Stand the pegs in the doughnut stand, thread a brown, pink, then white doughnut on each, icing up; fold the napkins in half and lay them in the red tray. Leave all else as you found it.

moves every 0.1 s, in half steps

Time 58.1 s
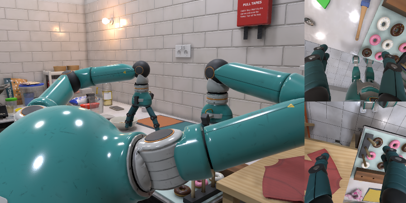C511 R545573433501600499418501557126t500425646i512574647m488574647e582528370 L490575514501600500582499442126t500575645i512426647m488426647e415528522

hold
B501502500
B503507500
B506513500
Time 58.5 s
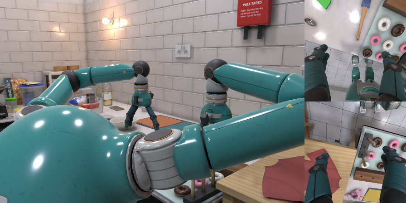C511 R545573434500600499418501557126t500425646i512574647m488574647e581528371 L489575515501600500582500442126t500575645i512426647m488426647e415528523

B510520500
B513525500
B515530500
B516533500
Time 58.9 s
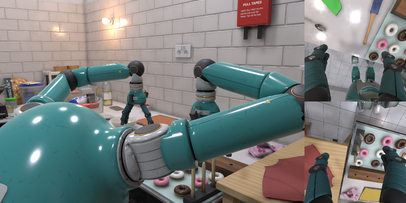C511 R539573444500600499418501557126t500425646i512574647m488574647e576528381 L484575525501600500582500442126t500575645i512426647m488426647e409528533

B517534500
B517534500
B517533499
B516531499
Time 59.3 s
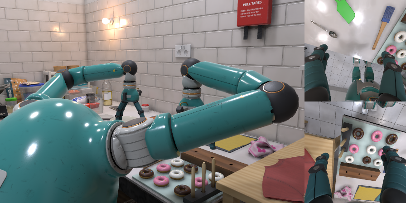C511 R531573460501600499418501558126t500425646i512574647m488574647e568528395 L475575541501600500582499442126t500575645i512426647m488426647e402528547

B513528500
B511523500
B508517500
B505511500
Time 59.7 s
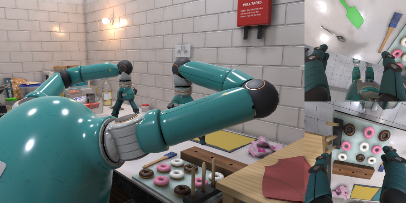C511 R525573469501600499418501558126t500425646i512574647m488574647e562528405 L470575550501600500582499442126t500575645i512426647m488426647e396528557

hold
hold
hold
hold
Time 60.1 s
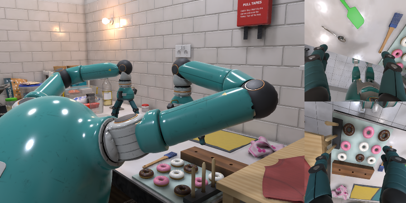C511 R525573469501600499418501558126t500425646i512574647m488574647e562528406 L470575550501600500582499442126t500575645i512426647m488426647e395528558

hold
R505502497500502500500t500504500i500496500m500496500
R513504494500504500500t500512500i500488500m500488500
R518506491500506500500
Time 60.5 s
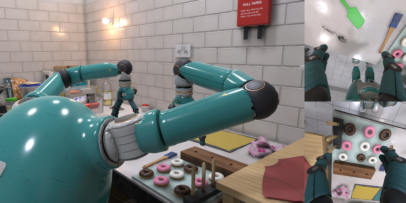C511 R527573468501600499419501559115t500433646i512565647m488565647e561528404 L470575550501600500582499442126t500575645i512426647m488426647e395528558

R523506489500508500500t500510499i500490499m500490499
R528508486500508500500t500507499i500490499m500490499
R532510486500510500500t500506500i500489500m500489500
R535510484500510500500t500506500i500488500m500488500
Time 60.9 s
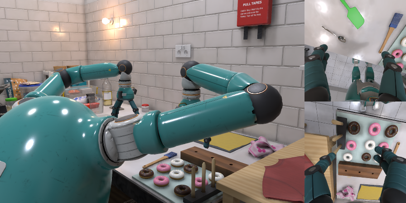C511 R533575465500600499424501565093t500442645i512553646m488553646e561530399 L470575550501600500582499442126t500575645i512426647m488426647e395528558

R535510484500512500500t500506500i500487500m500487500
R535510484500512500500t500508500i500488500m500488500
R535512482500512500500t500508500i500488500m500488500
R537512483502512501500t500509500i500488500m500488500
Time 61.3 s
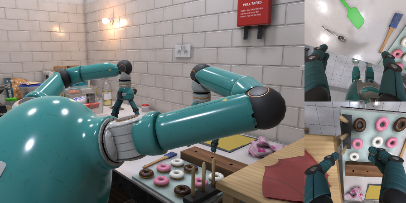C511 R541577462500600499430500571069t500451646i512538647m488538647e559531391 L470575550501600500582499442126t500575645i512426647m488426647e395528558

R535510482500510500500t500509500i500488500m500488500
R532508486501510498500t500509500i500495500m500495500
R528508486501510498500t500510500i500495500m500495500
R523508489500508500500t500512500
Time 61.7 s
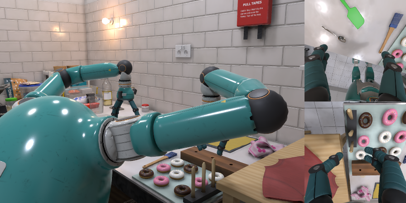C511 R548579459500600500435500576049t500463646i512529647m488529647e557531385 L470575550501600500582499442126t500575645i512426647m488426647e395528558

R518506491500506500500t500501500
R515504494t500505499i500494499m500494499
R510502495500502500500t500501500i500499500m500499500
R505502497500502500500t500508499i500496499m500496499
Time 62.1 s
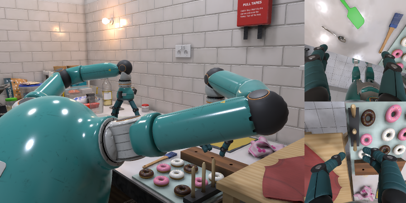C511 R550580457500600500437500578041t500467645i512526646m488526646e556531383 L470575550501600500582499442126t500575645i512426647m488426647e395528558

Rt500503500i500502500m500502500
Rt500502500
Ri500503501m500503501
hold
hold
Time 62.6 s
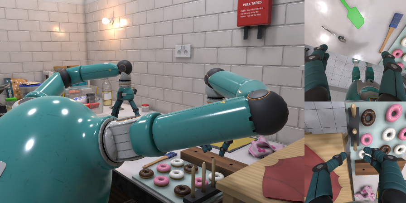C511 R550580457500600500437500578040t500471645i512528647m488528647e556531383 L470575550501600500582499442126t500575645i512426647m488426647e395528558

R500508500t500504500i500495500m500495500
R500516500
R501524498t500504501i500495500m500495500
R501528498t500504500i500496500m500496500
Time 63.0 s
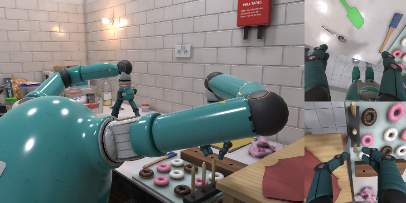C511 R550584457500600500437500578031t500475646i512523647m488523647e556531383 L470575550501600500582499442126t500575645i512426647m488426647e395528558

R501532498t500502499
R501534498t500507498i500493498m500493498
R501536498t500502500i500498500m500498500
R501532498t500505499i500496499m500496499
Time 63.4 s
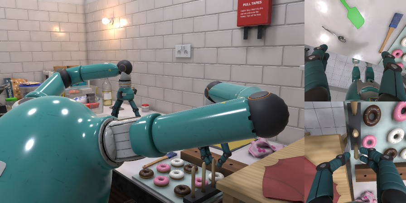C511 R551592457500600500437500578021t500480645i512518646m488518646e556532382 L470575550501600500582499442126t500575645i512426647m488426647e395528558

R500526500t500498501i500503501m500503501
R500522500
R500516500
R500510500
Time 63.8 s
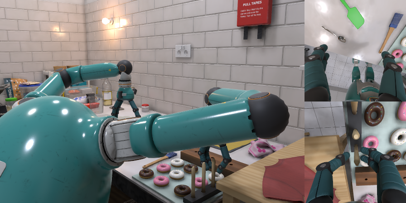C511 R551596457500600500437500578025t500478645i512521647m488521647e556532382 L470575550501600500582499442126t500575645i512426647m488426647e395528558

R500506500
hold
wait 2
Rt500504500i500495500m500495500
hold
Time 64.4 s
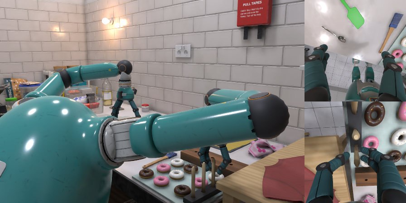C511 R551596457500600500437500578025t500478645i512521647m488521647e556533382 L470575550501600500582499442126t500575645i512426647m488426647e395528558

Rt500504500i500495500m500495500
Rt500504500i500495500m500495500
Rt500504500i500495500m500495500
Rt500504500i500494500m500494500
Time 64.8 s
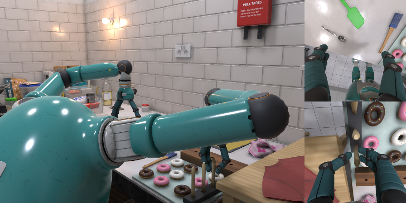C511 R551596457500600500437500578012t500484645i512514647m488514647e556533382 L470575550501600500582499442126t500575645i512426647m488426647e395528558

Rt500504500i500494500m500494500
Rt500504501i500494500m500494500
Rt500504501i500494500m500494500
Rt500501500i500498500m500498500
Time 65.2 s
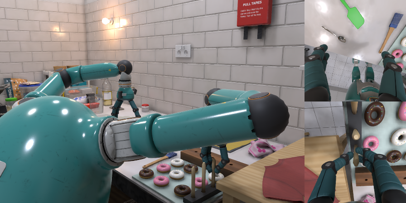C511 R551596457500600500437500578002t500488646i512508647m488508647e556533382 L470575550501600500582499442126t500575645i512426647m488426647e395528558

Rt500504498i500497498m500497498
Rt500507496i500495497m500495497
Rt500510495i500493496m500493496
hold
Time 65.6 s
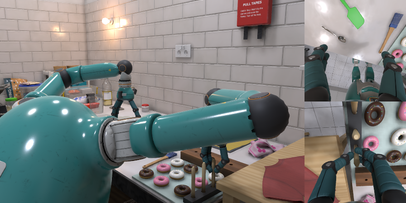C511 R551596457500600500437500578000t500489645i512506646m488506646e556533382 L470575550501600500582499442126t500575645i512426647m488426647e395528558

Ri500493497m500493497
Ri500494498
hold
hold
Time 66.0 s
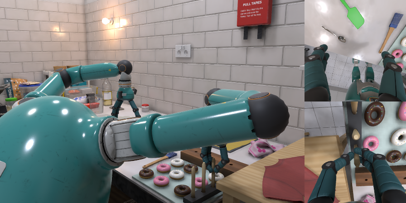C511 R551596457500600500437500578000t500490645i512504646m488506646e556533382 L470575550501600500582499442126t500575645i512426647m488426647e395528558

R500496500
R500492500
R500490500
R500490500
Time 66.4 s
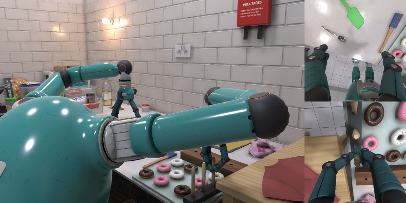C511 R551595457500600500437500578000t500491644i512503645m488506646e556532382 L470575550501600500582499442126t500575645i512426647m488426647e395528558

R500490500t500506498i500497499m500494498
R500492500t500505498i500499499m500495498
R500494500
Rm500495498
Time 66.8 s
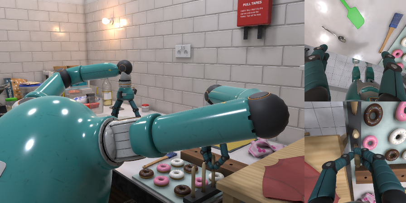C511 R551593457500600500437500578000t500490645i512503645m488506646e556532382 L470575550501600500582499442126t500575645i512426647m488426647e395528558

Ri500498499
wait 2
R500496500
R500490500
R500484500
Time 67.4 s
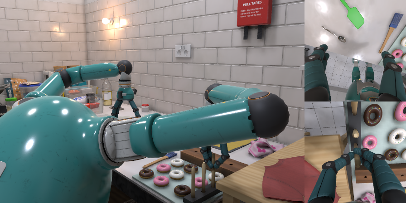C511 R551592457500600500437500578000t500491645i512504645m488506646e556532382 L470575550501600500582499442126t500575645i512426647m488426647e395528558

R500480500
R500476500
R500472500
R500474500
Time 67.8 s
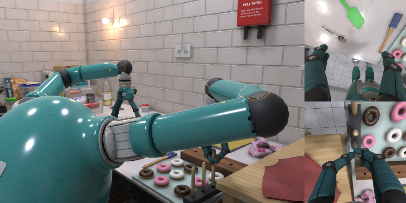C511 R551587457500600500437500578000t500491645i512504645m488506646e556532382 L470575550501600500582499442126t500575645i512426647m488426647e395528558

R500478500
R500482500
R500486500
hold
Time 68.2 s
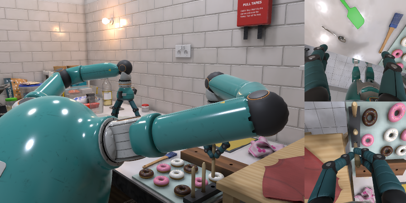C511 R551583457500600500437500578000t500491645i512504645m488506646e556531382 L470575550501600500582499442126t500575645i512426647m488426647e395528558

hold
hold
R499500508
R500500519
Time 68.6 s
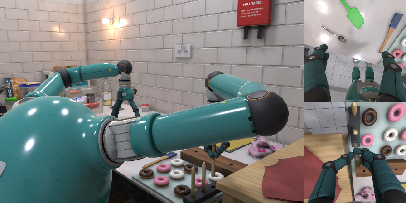C511 R551583457500600500437500578000t500491645i512504645m488506646e556531383 L470575550501600500582499442126t500575645i512426647m488426647e395528558

R501500530
R500498538
R497498547502500501500
R497498554e514496551
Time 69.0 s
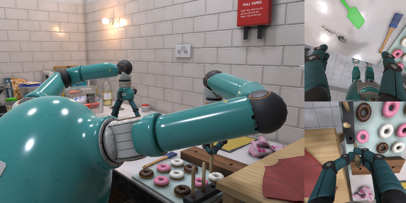C511 R550583465500600500437500578000t500491645i512504645m488506646e560533391 L470575550501600500582500442126t500575645i512426647m488426647e395528558

R498498563503500499500e515498562
R497498571
R498500575502500501500
R497498577
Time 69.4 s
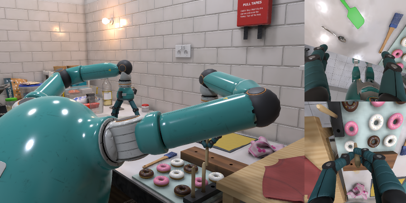C511 R550582480500600501437499578000t500491645i512504645m488506646e563533406 L470575550501600500582500442126t500575645i512426647m488426647e395528558

R497498577503500499500
R498498575504500499500
R498498575
R496498575e493500571
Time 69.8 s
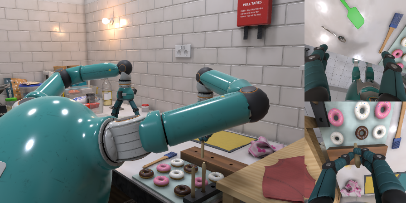C511 R549582497500600503437498578000t500491645i512504645m488506646e563535422 L470575550501600500582500442126t500575645i512426647m488426647e395528558

R495498577503500499500e489498570
R498498575e486500565
R498500569
R498500563503500499500
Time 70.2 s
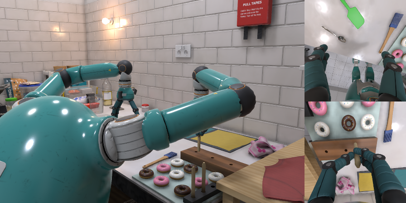C511 R549582513500600503437497578000t500491645i512504645m488506646e560535437 L470575550501600500582500442126t500575645i512426647m488426647e395528558

R497502554
R498504544502500501500
R500510532
R501514523
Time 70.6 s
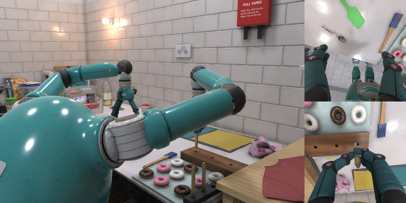C511 R548583522500600504437497578000t500491645i512504645m488506646e557536446 L470575550501600500582500442126t500575645i512426647m488426647e395528558

R499512515
R499506508
hold
R500502500
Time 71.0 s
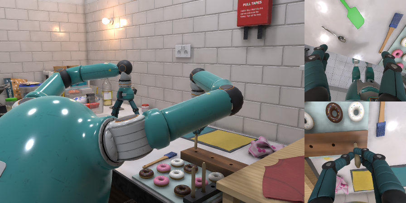C511 R548585525500600504437496578000t500491645i512504645m488506646e557537448 L470575550501600500582499442126t500575645i512426647m488426647e395528558

hold
hold
hold
R500502500503500499500
R500506500
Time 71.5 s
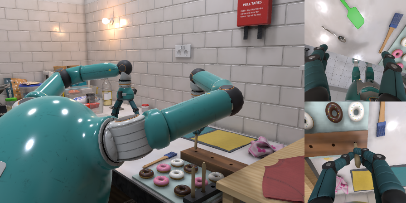C511 R548585525500600505437496578000t500491645i512504645m488506646e557537448 L470575550501600500582499442126t500575645i512426647m488426647e395528558

R501508503503500499500
R501508503
R500508500501500498500
R500506500501500498500
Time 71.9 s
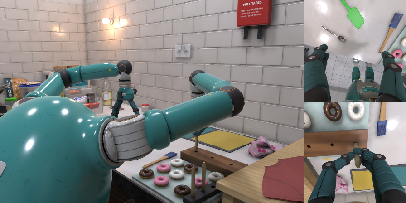C511 R548587525501600506437496578000t500491645i512504645m488506646e557538447 L470575550501600500582499442126t500575645i512426647m488426647e395528558

R500504500
hold
hold
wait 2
R500502500
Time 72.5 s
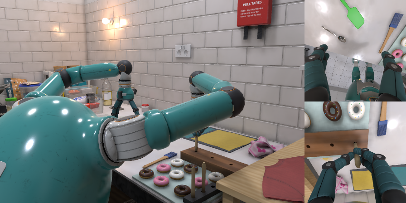C511 R548587525502600507437496578000t500491645i512504645m488506646e557538447 L470575550501600500582499442126t500575645i512426647m488426647e395528558

R500506500
R500508500
R500508500
R500510500
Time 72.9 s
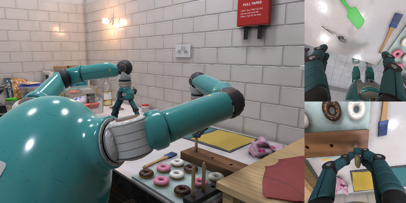C511 R548589525502600507437496578000t500491645i512504645m488506646e558539447 L470575550501600500582499442126t500575645i512426647m488426647e395528558

R500510500
R500510500
R500510500
R500510500
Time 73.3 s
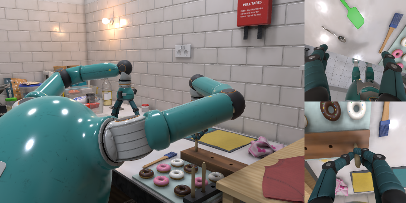C511 R548591525502600507437496578000t500491645i512504645m488506646e558540447 L470575550501600500582499442126t500575645i512426647m488426647e395528558

R500510500
R500510500
R500510500
R500508500
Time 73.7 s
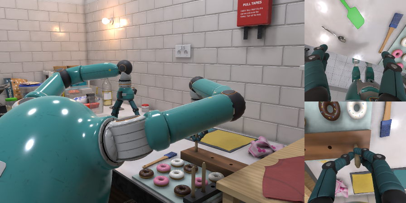C511 R548593525502600506437496578000t500491645i512504645m488506646e558541447 L470575550501600500582499442126t500575645i512426647m488426647e395528558

R500506500
hold
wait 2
R500502500
R500506500
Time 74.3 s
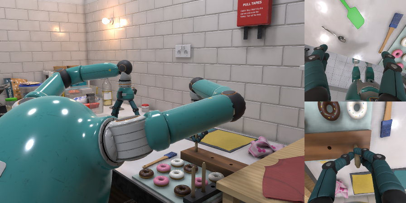C511 R548594525502600507437496578000t500491645i512504645m488506646e558541447 L470575550501600500582499442126t500575645i512426647m488426647e395528558

R500506500
R500506500
R498506499
R498508499e498496499
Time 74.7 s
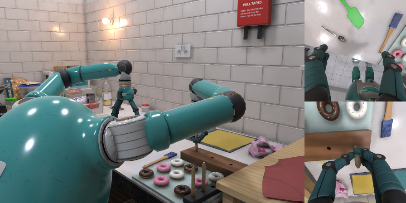C511 R548595525502600507437496578000t500491644i512503645m488506646e558542447 L470575550501600500582499442126t500575645i512426647m488426647e395528558

R500510500t500506498i500497499m500494498
R502512501t500507498i500496499m500493498
R500512500500500500500t500507497m500493497
R500510500
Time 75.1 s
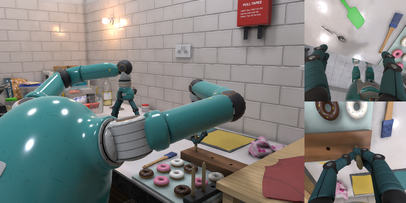C511 R548596525502600507437496578000t500493644i512502645m488504646e558541447 L470575550501600500582499442126t500575645i512426647m488426647e395529558

R501508498t500506498i500496499m500495498
Rt500506498
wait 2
Rm500495498
Rt500499499i500503500m500502500
Rt500487501i500515501m500515501
